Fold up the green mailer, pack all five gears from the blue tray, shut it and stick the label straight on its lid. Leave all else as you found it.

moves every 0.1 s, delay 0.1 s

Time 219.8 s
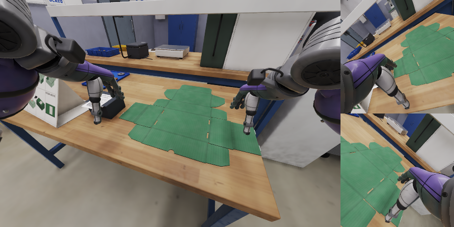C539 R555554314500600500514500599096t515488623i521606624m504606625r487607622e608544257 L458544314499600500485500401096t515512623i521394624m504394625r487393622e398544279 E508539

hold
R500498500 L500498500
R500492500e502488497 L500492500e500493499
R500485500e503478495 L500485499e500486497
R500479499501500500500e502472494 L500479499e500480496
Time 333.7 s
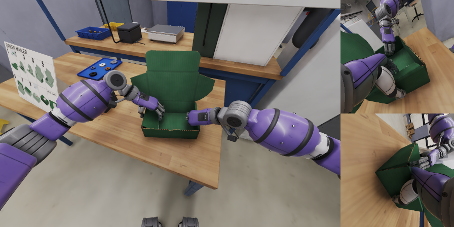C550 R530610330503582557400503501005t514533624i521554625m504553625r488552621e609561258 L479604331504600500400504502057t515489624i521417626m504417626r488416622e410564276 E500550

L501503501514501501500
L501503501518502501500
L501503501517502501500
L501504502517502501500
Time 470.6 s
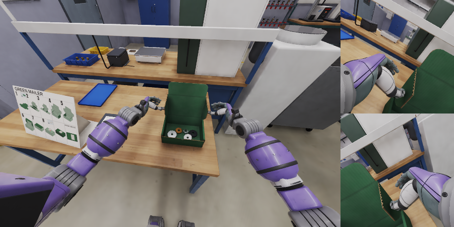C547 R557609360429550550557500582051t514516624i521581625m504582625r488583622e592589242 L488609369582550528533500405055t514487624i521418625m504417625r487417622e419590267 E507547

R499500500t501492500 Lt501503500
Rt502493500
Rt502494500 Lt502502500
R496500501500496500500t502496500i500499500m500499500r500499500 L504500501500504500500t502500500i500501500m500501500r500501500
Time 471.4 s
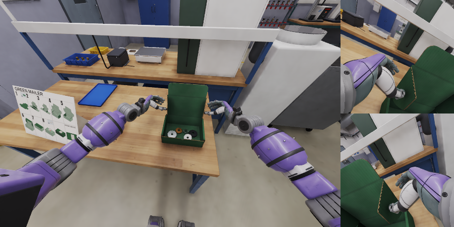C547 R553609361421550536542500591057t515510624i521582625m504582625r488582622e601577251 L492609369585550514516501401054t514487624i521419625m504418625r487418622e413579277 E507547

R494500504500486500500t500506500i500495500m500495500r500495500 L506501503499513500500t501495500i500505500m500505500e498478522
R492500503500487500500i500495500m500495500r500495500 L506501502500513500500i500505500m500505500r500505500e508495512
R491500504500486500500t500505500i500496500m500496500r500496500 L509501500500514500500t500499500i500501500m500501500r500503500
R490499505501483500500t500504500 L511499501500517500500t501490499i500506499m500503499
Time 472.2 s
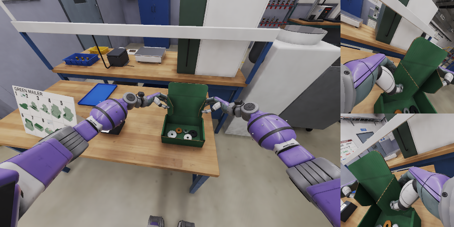C547 R545609363413550503504500600036t514520624i521570625m504571625r487571622e591577264 L502609369585549481478499402014t516462620i520434624m504432623r487429622e424576288 E507547

R487501508i500492500m500492500r500491500 L516501503t502486495i500517495m500508499r500507500
R490501510t502501500i500497500m499498500r500494500 L514502506t501490497i500516496m500507499r500508500
R494502509t502511499i500498499m500501499 L509502507t500489496i500514496m500506499r500508500
R497502506t502513499m500502499 L505501504t500487495m500505500r500505500
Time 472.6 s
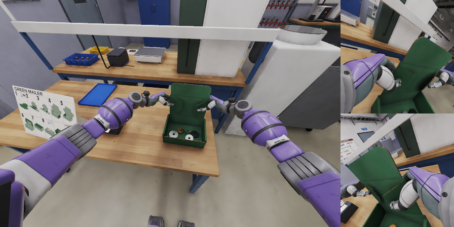C547 R540610367413550504504500600030t515520624i521565625m504566625r487564622e587577268 L507610372585549481478500402002t517458620i520441623m504440622r487437622e429576291 E507547

Rt501512498i500497499m500499499r500499500 Lt500485493i500514495m500505499r500504500
Rt501510498i500496499m500497500r500498500 Lt500484493i499515495m500505499r500503500
Rt501509498i500496499m500497500r500498500 Li499516494m501505498r500503500
Rt501509498i500496499m500497500r500498500 Lt500483493i500517494m501506498r500503500
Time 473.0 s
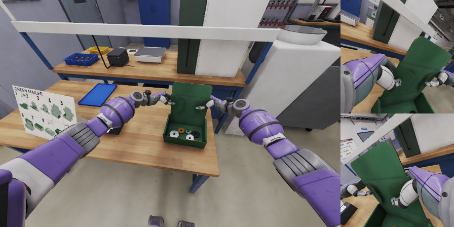C547 R540610368413550504504500600018t515529623i521561624m504564624r487562622e587577269 L507610372585549481478500402000t516457620i520441624m504442623r487442622e430575291 E507547

Rt501510498i500496499m500497499r500498500 Lt500484494
Rt501510498i500496500m500497500r500498500 Lt499486494i500516494
Rt501511497i500496499m500497499r500498500 Lt498488495i498512496m500504498
Rt502511497i500494499m500496500r500497500 Lt497491497i498509497m500503499
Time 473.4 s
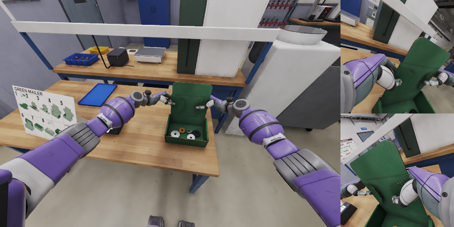C547 R540610368413550504504500600011t515533622i521558624m504561624r487560622e587576268 L507610372585549481478500402001t517458622i522442624m505443623r487444622e430575291 E507547

Rt502513496i500493498m500496499r500497500 Lt497495498i499508497m500502499
Rt502514496i499492498 Lt497497499i500507498m500502499
Rt502516495i499491497m500497499r500498500 Lt497499499i500505498m500501499
Rt502517494i499490496r500498500 Lt496499500i499506498
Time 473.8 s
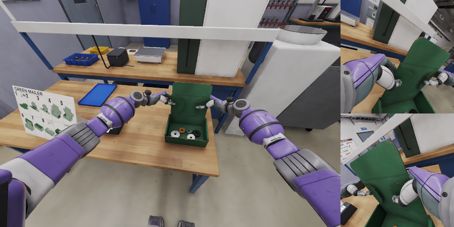C547 R540610368413550504504500600008t515534623i520557624m504557623r487556622e587576269 L507610372585549481478500402002t515460622i521442624m504442623r487444622e430575291 E507547

Rt503519494i500488496m500496500r500498500
Rt503520493 Lt499494498i500508497m500502499
Rt503522492i500487495m500496499r500498500 Li500507498
Ri499487495m500496498 Li500508498m500503500r500502500
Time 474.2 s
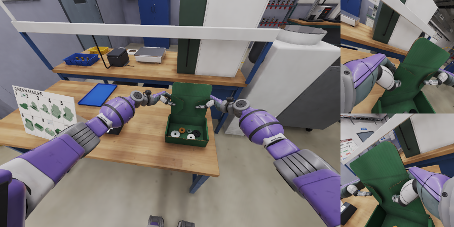C547 R540610368413550504504500600007t515534623i521557625m504556624r487554622e587576269 L507610372585549481478500402002t514460622i521442625m504443623r487445622e430575291 E507547

Rt502517494i499489496m500497499 Lt500495499
Rt502514496i499491497m500498499r501497499 Lt500496499i500507498
Rt502511497i500493498m500499500 Lt500498499i500504498m500501499
Rt501509498i500495498m501500500r500499499 Lt500499500i500503499m500500499
R499500500t501507498m500501500 Lt500501501i500501500m500499501
Rt501505499i500497499 Lt501500500i500502500m500499501
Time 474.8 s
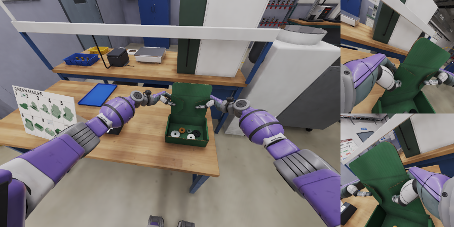C547 R540610368413550504504500600009t515533624i521557625m504556624r487554621e587576268 L507610372585549481478500402005t514463624i521442625m504443624r487445622e430575291 E507547

Rr500501500 Lt501500500i500502500
R501500498t501503499i500498499 L499502497t500499499i500501499
R505499492t500501500i500499500r500499500 L493501493t500499500i500500499
R511498488t500499500i500501500m500501500r500501500 L486500490t499500500i500499500r500499500
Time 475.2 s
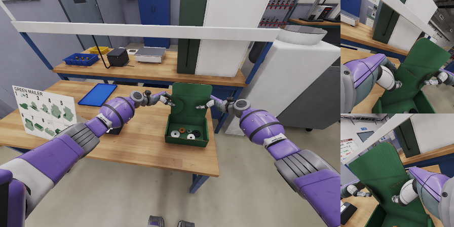C547 R541610366413550504504500600010t515532624i521557625m504557624r487555622e588577267 L506610371585549481478500402008t514464624i522441625m504442624r487444623e428576290 E507547

R518498488t500499500i500501500m500502500e516497488 L480499492t499500500i500499500m500499499r500499499
R519499491m501500500r500499499 L479498496t500499499r500500499
R519499495m501500500r500499499 L480499500t500500499i500499500m500499500r500499500
R520498496t500496499i500506499m500506500r500505500 L480499502t500507500i500494500m500494501r500493500
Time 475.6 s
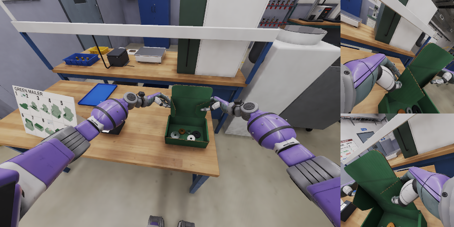C547 R548609363413550504504499600014t515530624i521559625m505558624r487556622e593576263 L498609369585550481478500402009t514465623i522439625m504441624r487443622e422576287 E507547

R530497495t500489500i500514500m500509500r500520500 L471497502500500500500t501513501i500488500m500487501r501489499
R538495493t500482499i499520499m499518500r500525499 L462494502t501517501i499484500m500483501r501485500
R540494491t500485500i499518500m500518501r501519499 L458494502t501516500i499485500m500485500r500483500e482492496
R533495493t500492500i500509500r501508500 L465495502t500511500m500491500r500486500
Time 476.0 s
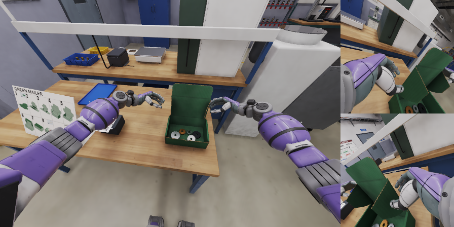C547 R562607360413550504504500600049t515514624i521579625m504576625r487580621e597574261 L484607370585550481478500402044t515482624i521423625m504423625r488426622e416574285 E507547

R519497497t500498501i500502501 L481497502t500506500
R506499499m500501500 L495499501m500498500
Rt500501500
hold
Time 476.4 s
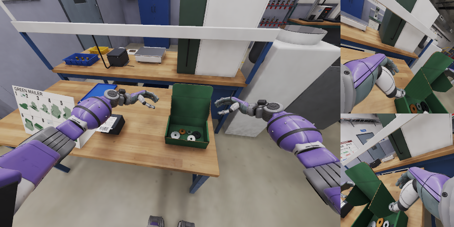C547 R567606359413550504504500600054t515512624i521581625m504581625r488582622e599573260 L479606370585550481478500402054t515488624i521419625m504419625r488418622e414573285 E507547

hold
hold
R499500501
hold
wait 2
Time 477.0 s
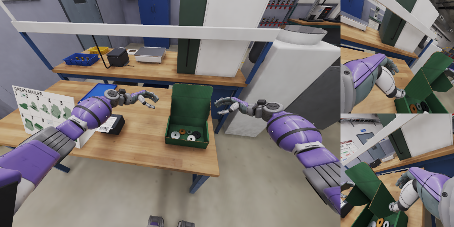C547 R567606359413550504504500600054t515512624i521581625m504581625r488582622e599573260 L479606370585550481478500402054t515488624i521419625m504419625r488418622e414573285 E507547

R503489497t500502500i500499500r500499500
R507478495500500499500t500507500i500496500m500498500
R510472493503502496500t500503500i500499500m500499500
R509472492506505492500t500499500
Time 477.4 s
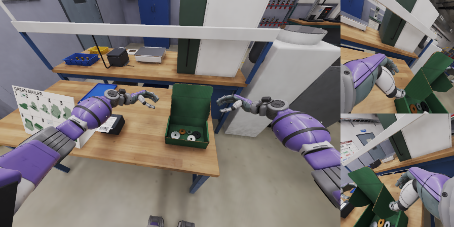C547 R569599357415552506505498600048t515517624i521579626m504580625r488582622e603570257 L479606370585550481478500402054t515488624i521419625m504419625r488418622e414573285 E507547

R508471492509507489500e526484474
R506471493510507488500
R502471494510508487500
R498471495510508487500
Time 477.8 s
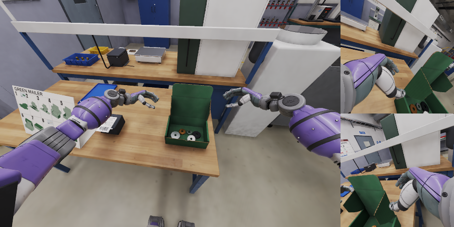C547 R572587355427564522515483597051t515514624i521580625m504580625r488581622e613562247 L479606370585550481478500402054t515488624i521419625m504419625r488418622e414573285 E507547

R493471498511508487500
R489472501511507487500
R483476504511507487500
R480479506511508487500
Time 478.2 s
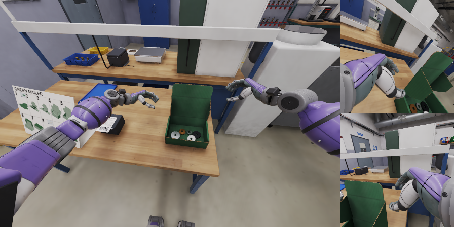C547 R567575356446573543520462590051t515514624i521580625m504580625r488581622e617557244 L479606370585550481478500402054t515488624i521419625m504419625r488418622e414573285 E507547

R478482508511508487500
R477482509511509486500 L499500500
R477483509511509486500
R476484510511509486500
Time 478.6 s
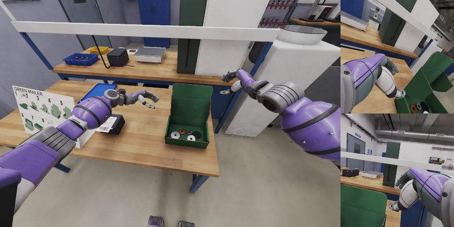C547 R558567360467573560521444580051t515514624i521580625m504580625r488581622e609567250 L479606370585550481478500402054t515488624i521419625m504419625r488418622e414573285 E507547

R476487511511508486500
R475489512511508487500
R474492512511508487500
R473494513511508486500
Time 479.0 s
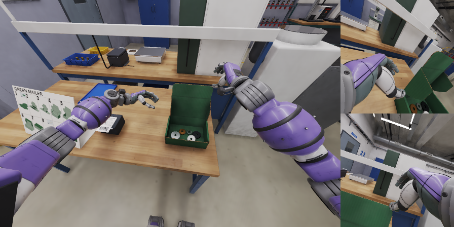C547 R550563365486568572518430569051t515514624i521580625m504580625r488581622e596577259 L479607370585550481478500402054t515488624i521419625m504419625r488418622e414573285 E507547

R474496514511508486500
R473498515511509486500
R474501515509508488500e466509516
R474501515508506490500
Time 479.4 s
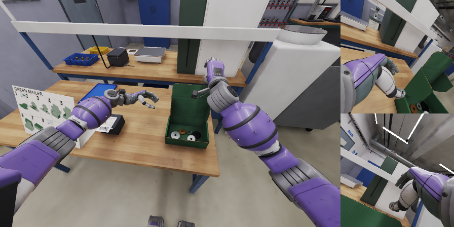C547 R538562373510556582510417555051t515514624i521580625m504580625r488581622e581583266 L479606370585550481478500402054t515488624i521419625m504419625r488418622e414573285 E507547

R474500516505503494500
R477500515502501498500
R485500510
hold
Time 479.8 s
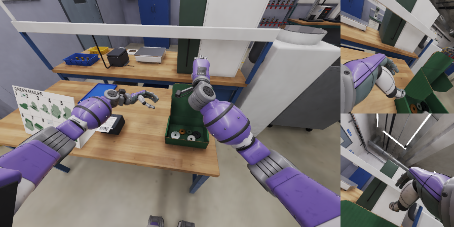C547 R531562378513553584508415552051t515514624i521580625m504580625r488581622e571583272 L479607370585550481478500402054t515488624i521419625m504419625r488418622e415573285 E507547

hold
hold
R500500500
R500501500
R500506498500499500500
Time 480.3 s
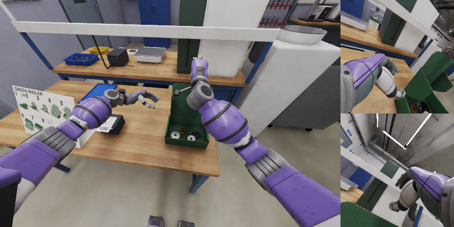C547 R530562378513553584508415552051t515514624i521580625m504580625r488581622e571583272 L479607370585550481478500402054t515488624i521419625m504419625r488418622e414573285 E507547

R500512496500498500500
R499513497
R499510498
R499505497
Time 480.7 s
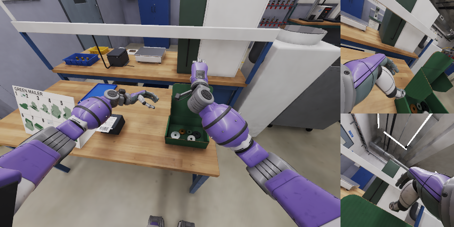C547 R530566377511553584507415552051t515514624i521580625m504580625r488581622e571585269 L479607370585550481478500402054t515488624i521419625m504419625r488418622e414573285 E507547

R499504493 L500500500
R498503488504500499500e504506491
R498503484508500499500e504509486
R498505481511500499500t500497500e502513482
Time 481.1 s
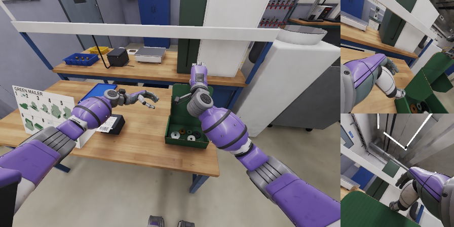C547 R530567373512549586507413549049t515516624i521580625m504580625r488581622e573587265 L479607370585550481478500402054t515488624i521419625m504419625r488418622e414573285 E507547

R498507480512500498500e501514479
R497511479510500498500t500493500e501513480
R497513480507500499500t499490501e502510482
R498517484t499486501
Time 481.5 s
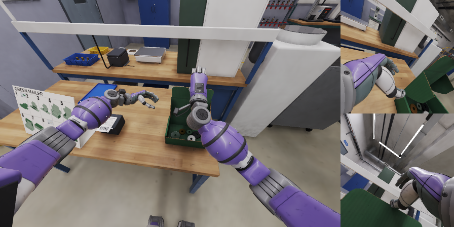C547 R529568365512535593505406535042t516524623i521580625m504580625r488581622e573592258 L479607370585550481478500402054t515488624i521419625m504419625r488418622e415573285 E507547

R498520486t499481501
R499523488t499476501
R499526491t499470502
R499526494t499466501
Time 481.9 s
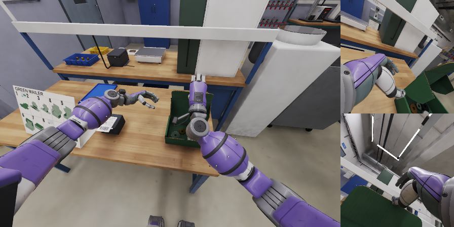C547 R528575358512535593505406534047t515518624i521580625m504580625r488581622e574595252 L479607370585550481478500402054t515488624i521419625m504419625r488418622e415573285 E507547

R500519495t499477499
R500518496
R500516498499500500500t500494499r500501500
R500514502494501501500t500513500i500494499m500497499
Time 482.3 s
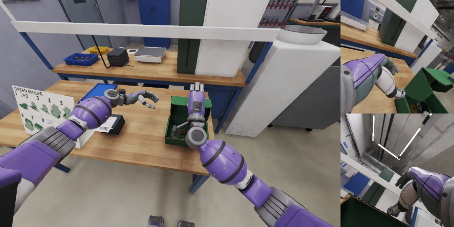C547 R527581356512534593505406534065t515500624i521580625m504580625r488581622e574596249 L479606370585550481478500402054t515488624i521419625m504419625r488418622e414573285 E507547

R501512505487501502500t501520500i500493499m500498499r500502500
R501509507483500502500t501523499i500491499m500497499e501497507
R501506508482499502500t499494500i500510501m500507501r500503500e502494512
R502506509481500502500t499484500r500503500e501493515
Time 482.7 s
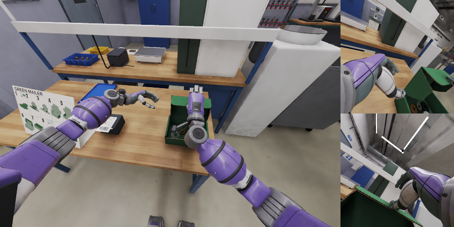C547 R528587357511555583508416554039t516523624i521575625m504579625r488584622e573595251 L479606370585550481478500402054t515488624i521419625m504419625r488418622e414573285 E507547

R501505509481500502500t499487501i500504501m500499501r500495500e499491517
R501506509481500502500t499486500i500502500m500501500r500499500e499490519
R501505508481500503500t499485500i500504500m500504500r500503500
R501506507481500503500t499485499
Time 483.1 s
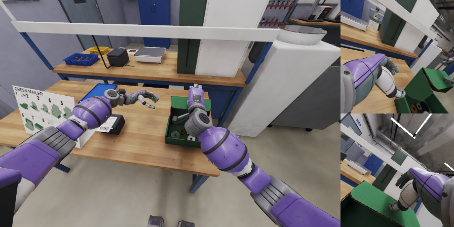C547 R528589360509575565511434575060t516509624i521584626m504584625r488584622e573592259 L479607370585550481478500402054t515488624i521419625m504419625r488418622e415573285 E507547

R501505507481500503500
R501505507481500502500t498493499
R501505507481500502500t498496500
R501505506481500503500t499499500
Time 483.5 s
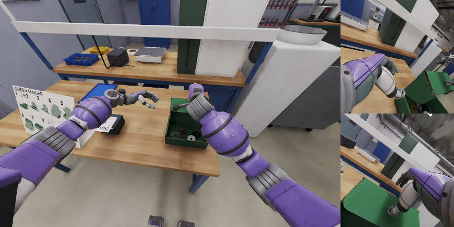C547 R528592362506591541513458590072t515499624i521587626m504587625r488587622e570586268 L479607370585550481478500402054t515488624i521419625m504419625r488418622e414573285 E507547

R501506506482500503500t499501500
R500505506482499502500t500503500e494483520
R500505505483499502500t500504500e498480521
R500503503490500502500t500505501e500487513
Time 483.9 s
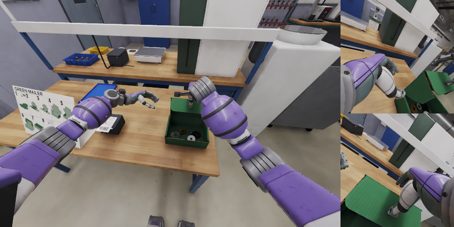C547 R528594363502599516513484598070t514502624i521587626m504587625r488587622e567579277 L479607370585550481478500402054t515488624i521419625m504419625r488418622e414573285 E507547

hold
R501501500500500500500t501504501
Rt501504500
R500501500500500500500t501502500i500499500m500497500r500498500
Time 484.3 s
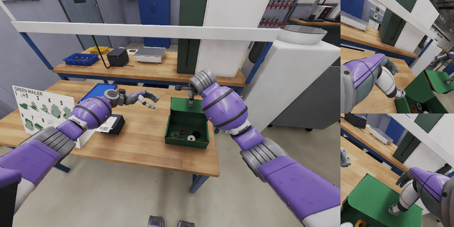C547 R528594363501599512513488598067t514505625i521587626m504587625r488587622e567578278 L479606370585550481478500402054t515488624i521419625m504419625r488418622e414573285 E507547

R500503498496500500500t501506500i500494500m500492500r500492500
R499504497491500501500t501511500i500490500m500489500r500489500
R499505496489501502500t501511500i500490500m500495500r500495500
R499505495489500502500t501509500i500496500m500495500r500495500e498491508
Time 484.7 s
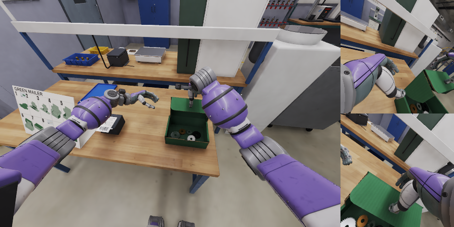C547 R528596362499600500514500599048t514514625i521577626m504577626r488578622e566576280 L479606370585550481478500402054t515488624i521419625m504419625r488418622e414573285 E507547

R499505494t501503500i500497500e503495503
R499505491501500499500t501499500i500498500m500499500
R498506484509501498500t501505499i500495499m500498499
R498508478515501498500t501502500i500499500m500499500
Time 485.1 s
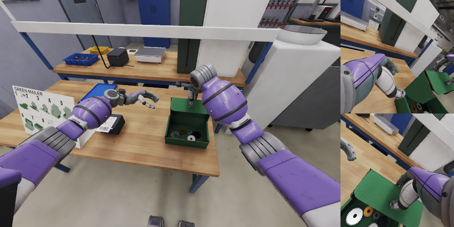C547 R527597357500600500514500599041t515518624i521574626m504575625r488575622e568577278 L479607370585550481478500402054t515488624i521419625m504419625r488418622e414573285 E507547

R497510476518500498500
R497511476519500498500
R497513477518500498500i500500499
R497515478518500497500t500501500
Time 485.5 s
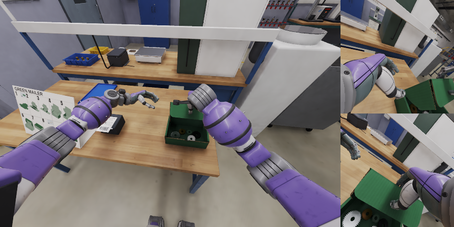C547 R526601349503597526514474596041t515519624i521575626m504575626r488575622e574587265 L479607370585550481478500402054t515488624i521419625m504419625r488418622e414573285 E507547

R497517478518500497500
R497517479518500498500e511515466
R498518481518500498500
R498519483517500498500m499500499
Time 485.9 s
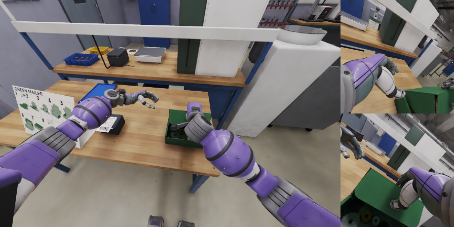C547 R525607341507587549512450586041t515519624i521575625m504575626r488575622e578594251 L479606370585550481478500402054t515488624i521419625m504419625r488418622e414573285 E507547

R498521483518500498500
R498522484518500497500
R498523485518500497500i500499500m500499500
R498523488518500498500r500500499
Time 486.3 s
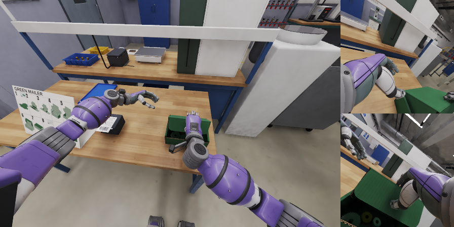C547 R525614335510574567511433573041t515519624i521575625m503575625r488575622e578598238 L479606370585550481478500402054t515488624i521419625m504419625r488418622e414573285 E507547

R498525489518500498500e495505486
R498524490516499498500t499497500i501503501m500503500r500504500e494504492
R496514494505499499500t499491500i501508501m501508500r500508500
R494506496493499501500t499490500i500508500m501508500
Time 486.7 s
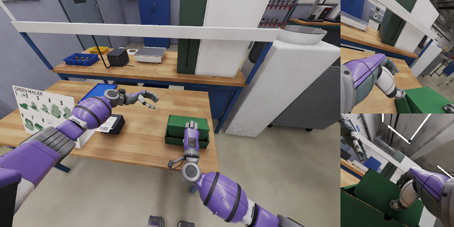C547 R524623331511558581508419557047t515516624i522578626m504578625r488579622e576600234 L479606370585550481478500402054t515488624i521419625m504419625r488418622e414573285 E507547

R492500497486500502500t500491500i499504499m500504500
R493500497484500502500
R495499497484500502500
R497501496482500503500t502498500
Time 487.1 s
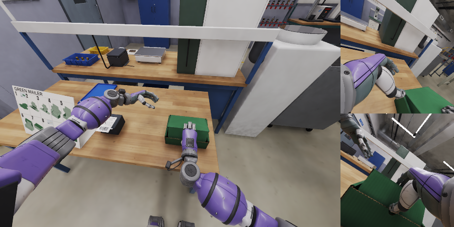C547 R521623329510574566511433573060t514508624i521584625m504584625r488583621e575600233 L479606370585550481478500402054t515488624i521419625m504419625r488418622e414573285 E507547

R498505495481500503500t502501500r500499500
R498510494482499502500t501508500i500496500r500495500
R498513494483499502500t500510500i500495500m501498500e501497509
R499513496485500502500m501497500
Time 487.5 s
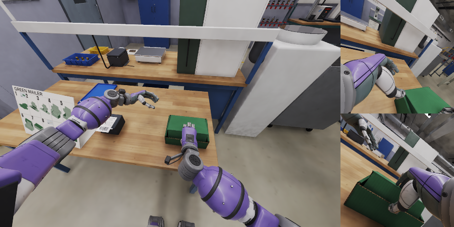C547 R520627326506589545512455588054t516514624i520582625m504584625r488579621e574600236 L479607370585550481478500402054t515488624i521419625m504419625r488418622e414573285 E507547

R500511498487500502500t499497500i501500500m500498500r500504500
R500509499490500502500i501502501
R500506499494500501500
R500505500t500498500i500501500
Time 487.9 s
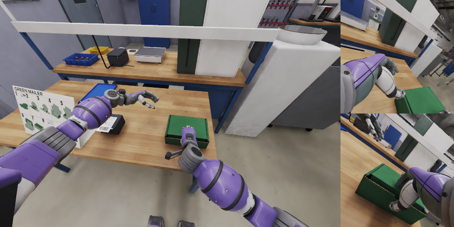C547 R520631325504595532513468594056t515512624i521582626m504583625r488582621e574600239 L479607370585550481478500402054t515488624i521419625m504419625r488418622e415573285 E507547

hold
R500501500m500498500
hold
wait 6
R500495500t500506500i500494500m500494500r500495500
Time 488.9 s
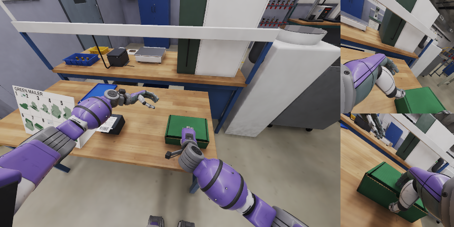C547 R520632325504595531513469594056t515511624i521583625m504583625r488583621e574600239 L479607370585550481478500402054t515488624i521419625m504419625r488418622e415573285 E507547

R501487500t500511500i500489500m500489500r500489500
R505471501500499500500t500508500i500492500m500493500r500492500
R511461502499498500500t501508499m500498500r500495500e514492511
R525466503498493500500t500499500i500498500m500498500e532484509
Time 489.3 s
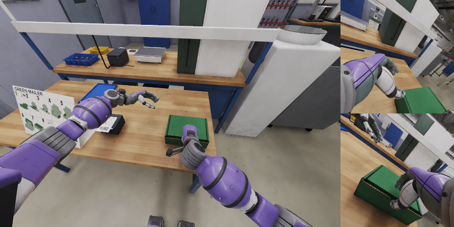C547 R523620326503595530511469595037t515522624i521573625m504574625r488573621e576598241 L479607370585550481478500402054t515488624i521419625m504419625r488418622e415573285 E507547

R540478505497487499500t500503500i500496500m500496500r500497500
R549487506496484499500t501510498i500493499m500496499
R551491506496483499500t500501500i500498500m500498500
R551493506496483500500t500504500i500497500m500498500
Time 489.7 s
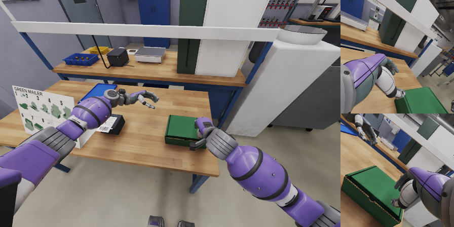C547 R540615327499597526491474596027t516527623i521568625m504570625r488570621e598585240 L479606370585550481478500402054t515488624i521419625m504419625r488418622e414573285 E507547

R551493506496483500500t499496501i500502500m500500501
R549494506496484500500i500502500
R551494507496484500500m500501500
R551494507496484500500t500499500
